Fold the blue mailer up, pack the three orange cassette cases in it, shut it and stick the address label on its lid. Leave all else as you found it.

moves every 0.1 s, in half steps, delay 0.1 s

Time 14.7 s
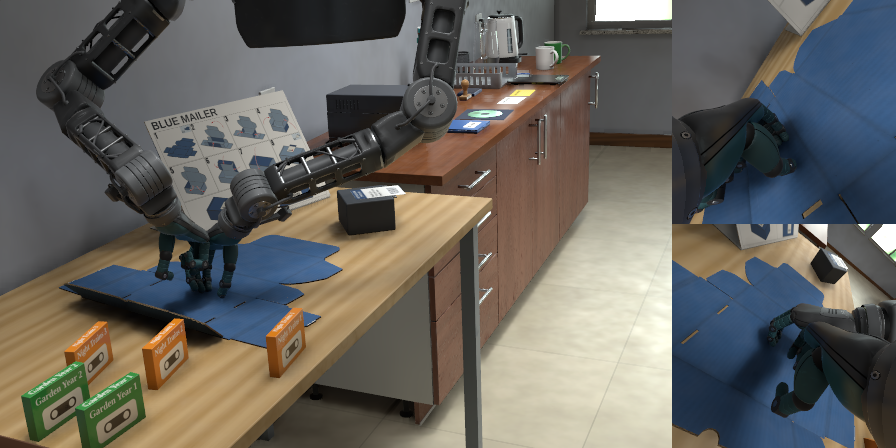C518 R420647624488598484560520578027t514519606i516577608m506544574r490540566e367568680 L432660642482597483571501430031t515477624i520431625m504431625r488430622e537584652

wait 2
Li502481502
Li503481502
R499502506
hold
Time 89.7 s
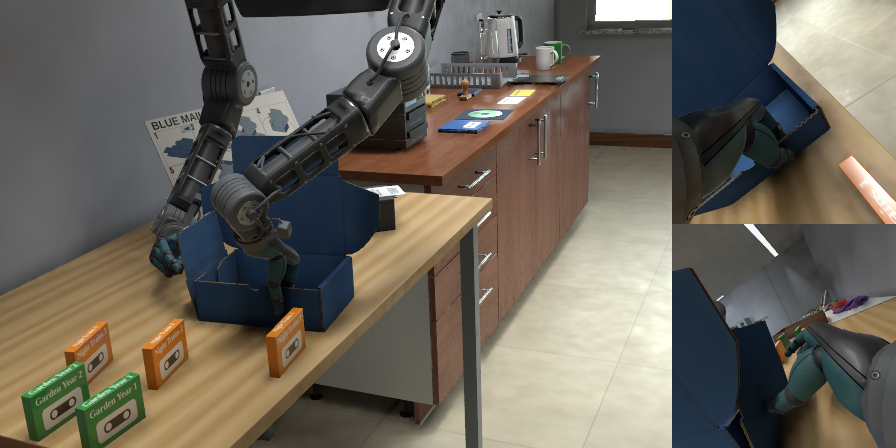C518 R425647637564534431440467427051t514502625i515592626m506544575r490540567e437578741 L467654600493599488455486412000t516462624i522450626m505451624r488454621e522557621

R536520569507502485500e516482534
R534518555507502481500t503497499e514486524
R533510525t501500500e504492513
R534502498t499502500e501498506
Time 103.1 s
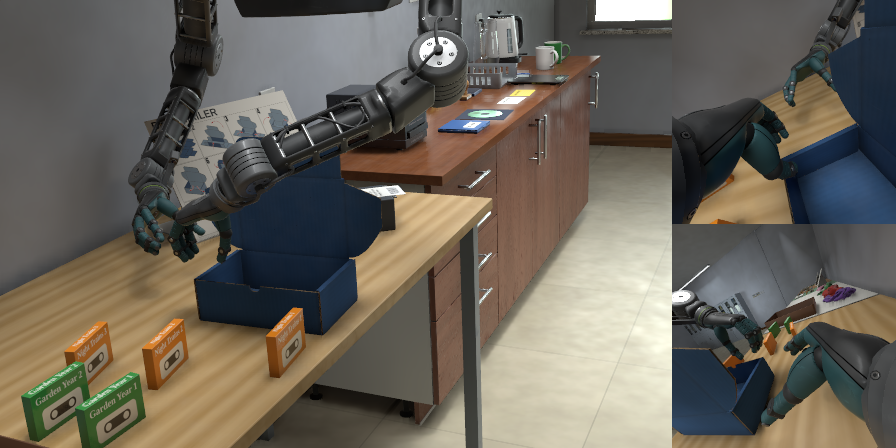C518 R414636654567548443443483419096t515488623i521601626m504605625r488601623e418563766 L435634619494597522591514461041t515481624i521425625m504426625r487425622e539560619

R467496498506480521500t500511501i500491500m500488500r500491499
R428492496509456543500m500488500r500490499
R428490494508460537500t500513501m500488500r500488500
R469496497505482515500t500511500i500493499m500488500r500488500
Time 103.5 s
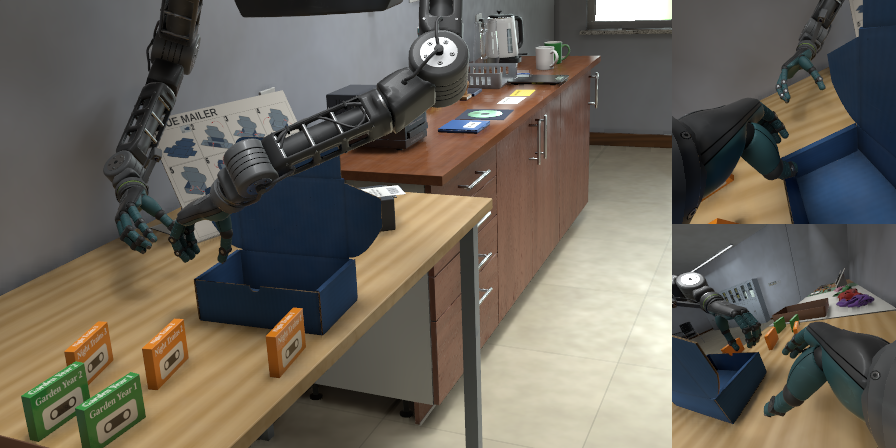C518 R404635653566563459464478409080t515498624i521592626m504594625r488593621e405560765 L434634619494597522591514461041t515481624i521425625m504426625r487425622e539560619

Rt500512500i500490500m500488500r500488500
Rt500511500i500489500m500488500r500488500 L504502501
Rt500511500i500489500m500488500r500488500
Rt500510500i500489500m500489500r500495500
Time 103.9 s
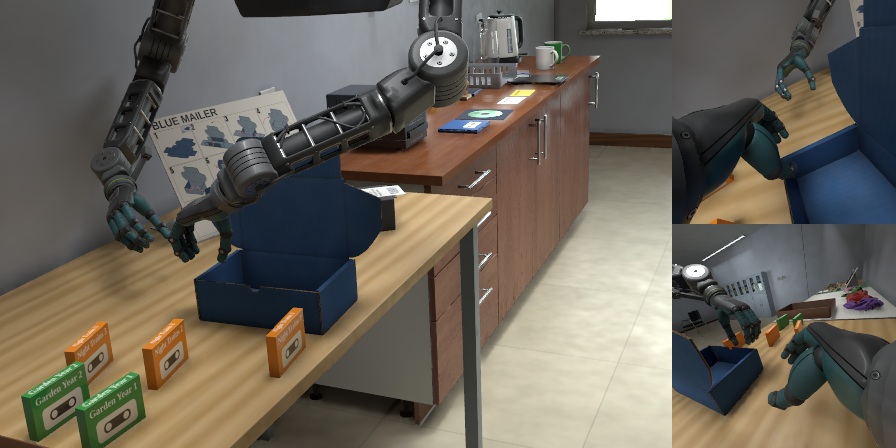C518 R403635654565565462468478408054t515512625i521582626m504580625r488579622e399558763 L435634619494597522591514461041t515481624i521425625m504426625r487425622e539560619

Rt500509500i500493500m500495500r500495500
Rt500503500i500494500m500497500r500497500
Rt500503500
Ri500497499m500498499
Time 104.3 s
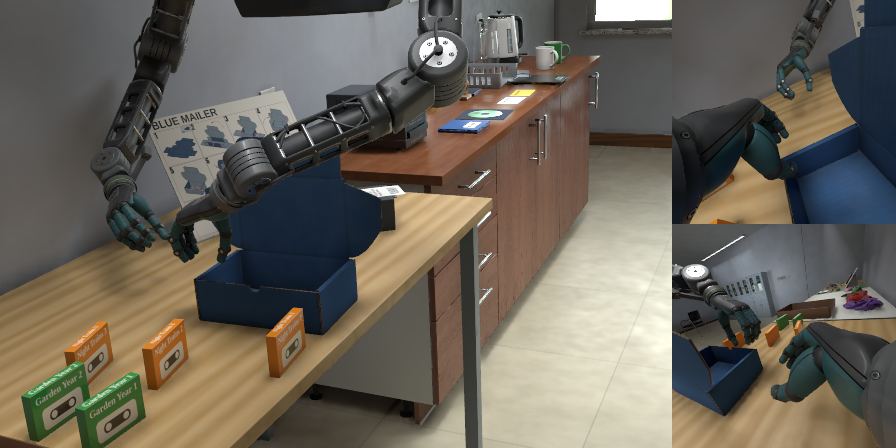C518 R403635653565565462468478408037t515520625i520572626m504572625r488572622e399558763 L435634619494597522591514461041t515481624i521425625m504426625r487425622e539560619

Rt500502500i501499500m500499500 B500500501
Rt500502500 B500500508
B500500520
B500500532
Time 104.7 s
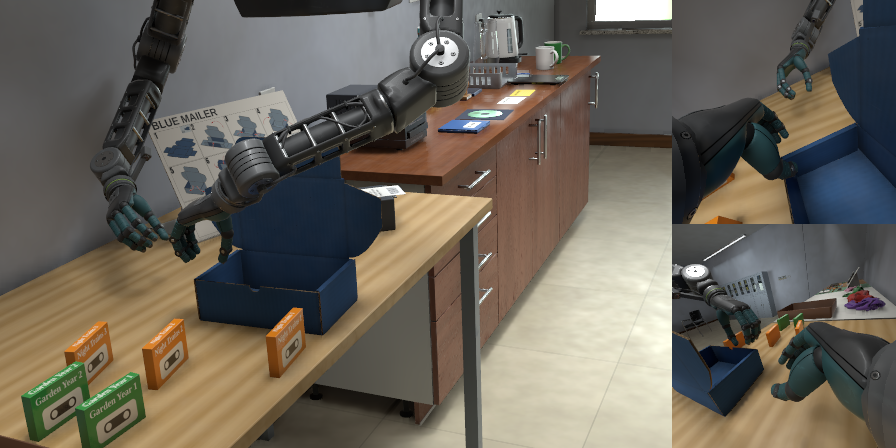C518 R404635652566565463470478407033t515522625i521570626m504570625r488571622e398558763 L436634618493597522592514463041t515481624i521425625m504426625r487425622e539560620

B500500542
B500500552
B500500561
B500500568
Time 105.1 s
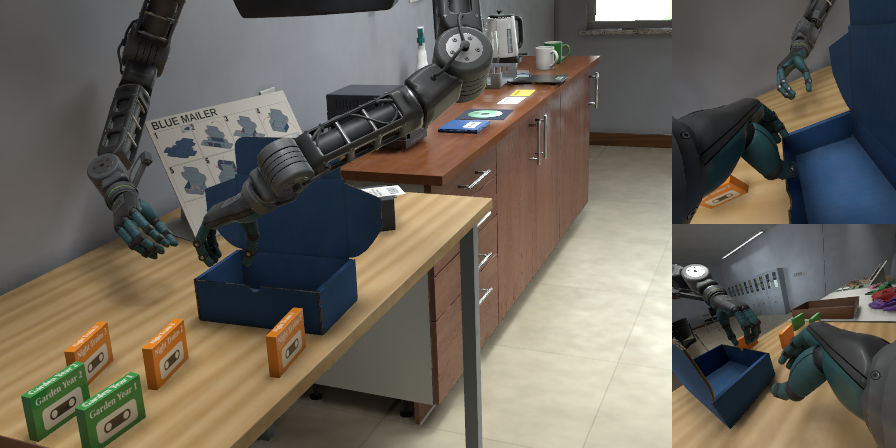C518 R412635641571565472483478404033t515523625i521570626m504570625r488571622e392558751 L448634611491597520596514476041t515481624i521425625m504426625r487425622e549560626

B500500573
B500500576
B500500578
B500500578
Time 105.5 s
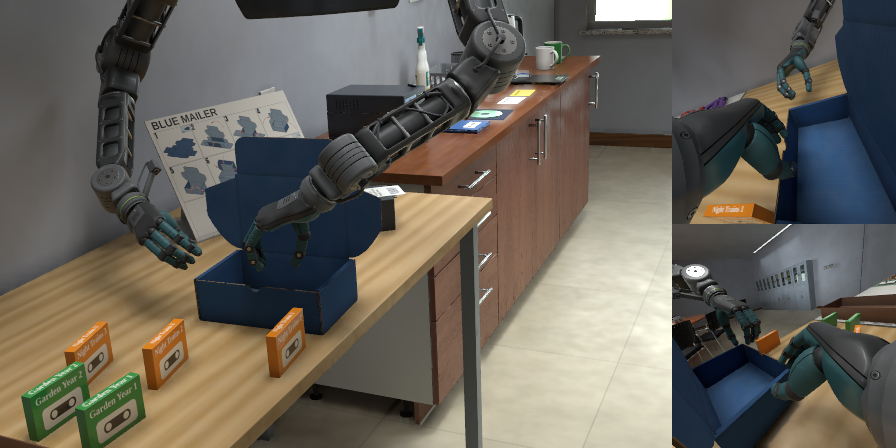C518 R428635625575565489504478403033t515523625i521570626m504570625r488571622e384558729 L470634604486597518599514498041t515481624i521425625m504426625r487425622e565560640

B500500576
B500500573
B500500567
B500500560
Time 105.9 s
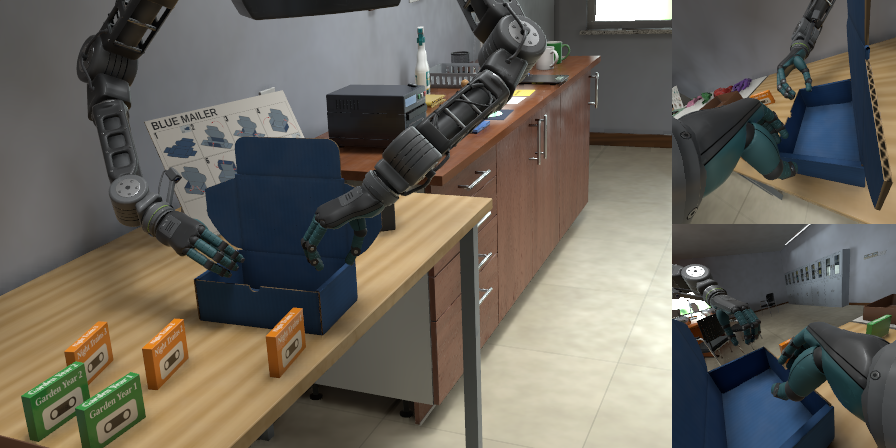C518 R447635613576565506526478406033t515523625i521570626m504570625r488571622e381558703 L493634602483597514597514520041t515481624i521425625m504426625r487425622e577560659

B500500552
B500500543
B500500532
B500500520
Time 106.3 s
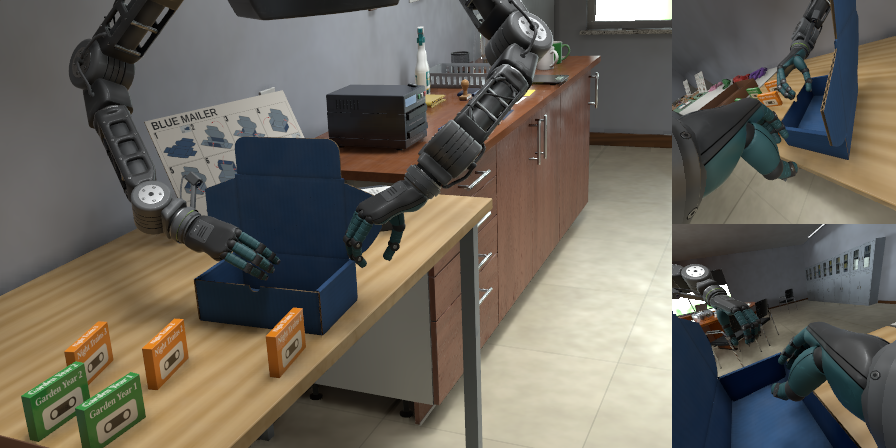C518 R462635607574565518541478411033t515523625i521570626m504570625r488571622e383558683 L509634603481597511593514535041t515481624i521425625m504426625r487425622e584560676

B500500509
hold
hold
hold
hold
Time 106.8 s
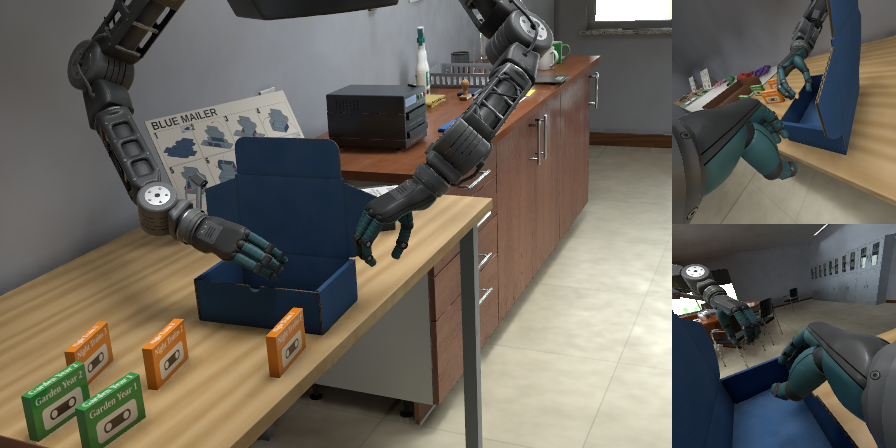C518 R464635607573565519542478412033t515523625i521570626m504570625r488571622e383558682 L510634604480597511592514536041t515481624i521425625m504426625r487425622e584560677

R475478470489478518500
R447460440478458536500
R427458417476454539500e437428381
R425474419479458534500e462442395
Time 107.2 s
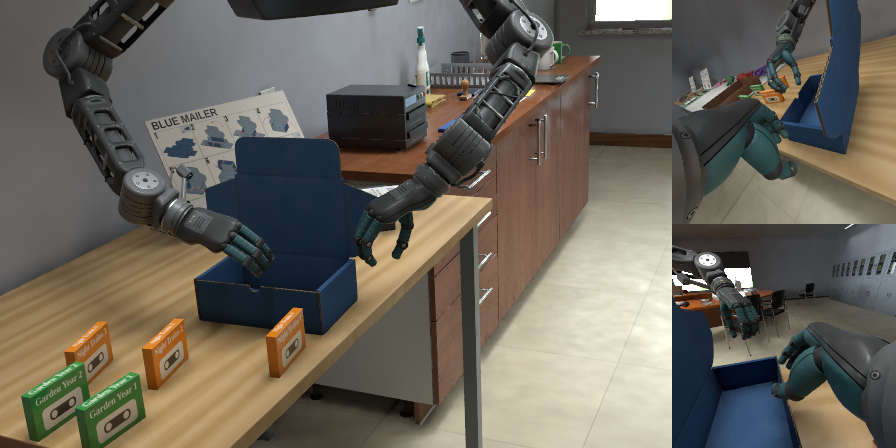C518 R453629596553581525565479427033t515523625i521570626m504570625r488571622e373548665 L510634603480597511592515536041t515481624i521426625m504426625r487425622e584560677

R428486421481462530500e481454410
R425490419483466529500
R423494418483466529500
R424500422481464532500
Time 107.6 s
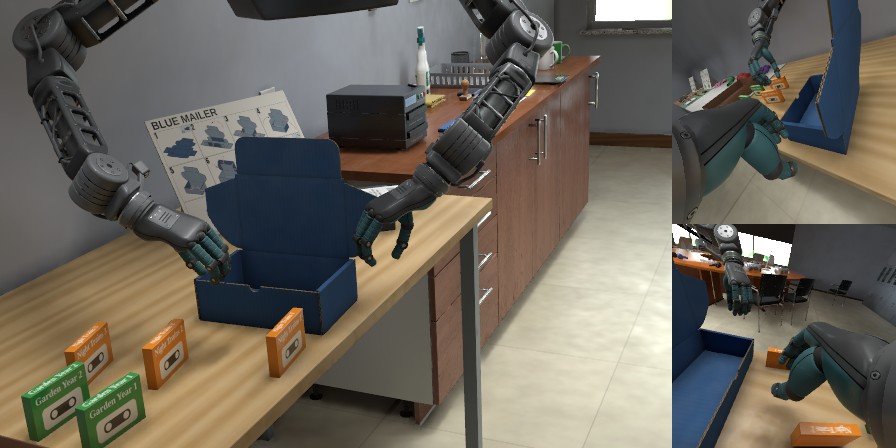C518 R438627581530592524584486447033t515523625i521570626m504570625r488571622e371542651 L510634604480597511592514536041t515481624i521426625m504426625r487425622e584560677

R428514425483466529500
R435524430484470525500
R460518458491482516500
hold
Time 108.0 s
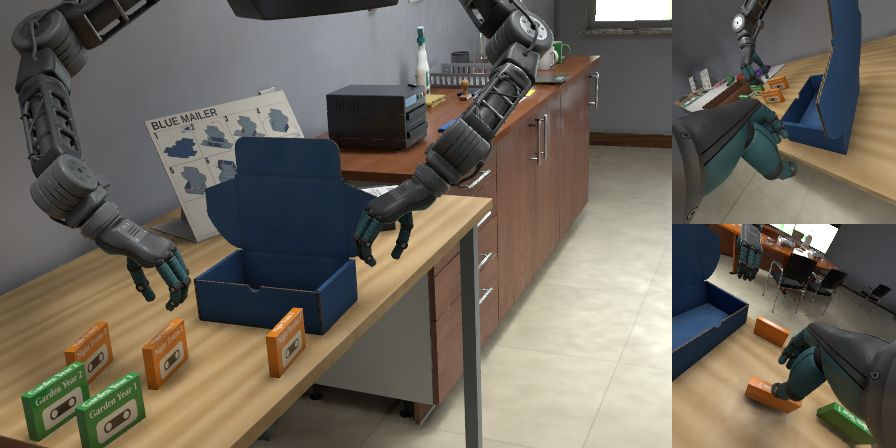C518 R423631565506598517595499470033t515523625i521570626m504570625r488571622e375542636 L511634604481597511592514536041t515481624i521426625m504426625r487425622e584560677

R498502500
hold
hold
R500532498
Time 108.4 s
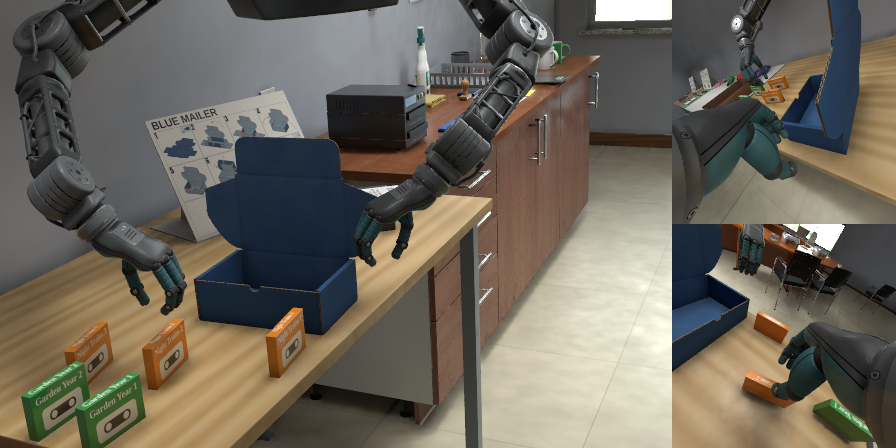C518 R422631565505598517596500470033t515523625i521570626m504570625r488571622e375542636 L510634604480597511592514536041t515481624i521426625m504426625r487425622e584560677

R499562496500502500500
R504570497500504500500e535544492
R502562498e533534490
R497554496
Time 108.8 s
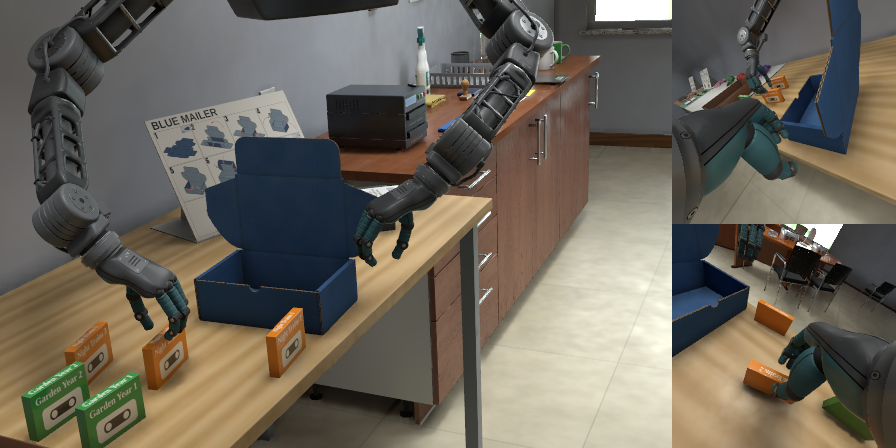C518 R422643564505598517595500469033t515523625i521570626m504570625r488571622e381549635 L511634604481597511592514536041t515481624i521426625m504426625r487425622e584560677

R500548500
R502530500
R500510500
hold
